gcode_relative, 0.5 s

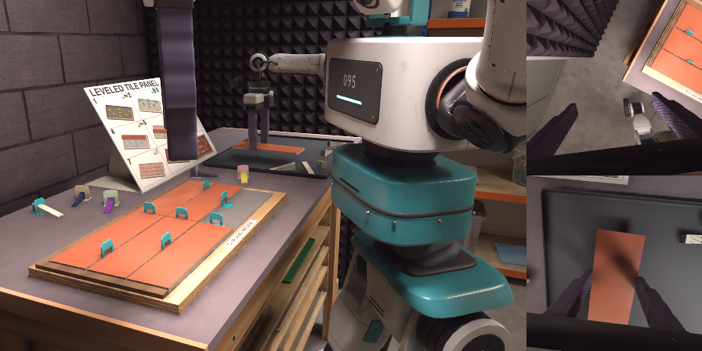R 164 -619 955, 1 0 -100, -63 -78 0, 75. L 458 267 1193, 0 0 -100, 0 -100 0, 128. Base. Camera 475 686 1277, -23 -92 -31, -97 24 -1

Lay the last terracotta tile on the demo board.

T1 G91 G1 X0.2 Y0.5 Z27.8 A0.0 B0.0 C0.0 S64.6
